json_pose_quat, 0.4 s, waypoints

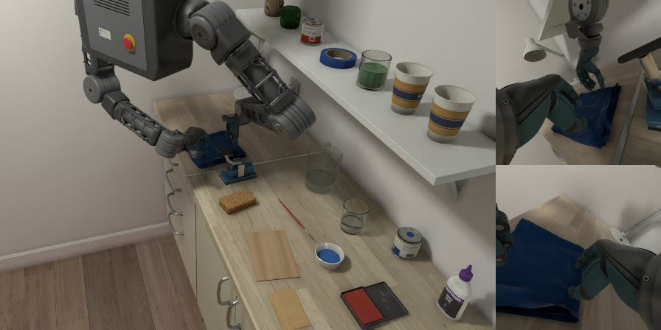R 321 -112 44, -2 2 -100, 59 81 0, 42, tips 15 18 124, 21 76 126, 4 76 125, -13 76 122. L 174 -88 65, 49 7 -87, -84 -22 -49, 31, tips 15 -24 124, 21 -69 125, 4 -71 125, -13 -71 122. Base. Camera -846 -1006 958, 67 47 -57, 60 -80 6
{"right": {"position": [0.321, -0.112, 0.044], "rotation": [0.013, -0.311, -0.950, -0.004], "gripper": 0.042, "thumb": [0.015, 0.018, 0.124], "index": [0.021, 0.076, 0.126], "middle": [0.004, 0.076, 0.125], "ring": [-0.013, 0.076, 0.122]}, "left": {"position": [0.174, -0.088, 0.065], "rotation": [0.186, -0.760, 0.597, -0.175], "gripper": 0.031, "thumb": [0.015, -0.024, 0.124], "index": [0.021, -0.069, 0.125], "middle": [0.004, -0.071, 0.125], "ring": [-0.013, -0.071, 0.122]}, "base": [0.000, 0.000, 0.000]}

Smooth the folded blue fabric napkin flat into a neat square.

{"right": {"position": [0.314, -0.111, 0.031], "rotation": [0.011, -0.299, -0.954, -0.004], "gripper": 0.043, "index": [0.021, 0.075, 0.126], "middle": [0.004, 0.075, 0.125]}, "left": {"position": [0.169, -0.112, 0.060], "rotation": [0.257, -0.695, 0.627, -0.239], "gripper": 0.030, "middle": [0.004, -0.070, 0.125]}}
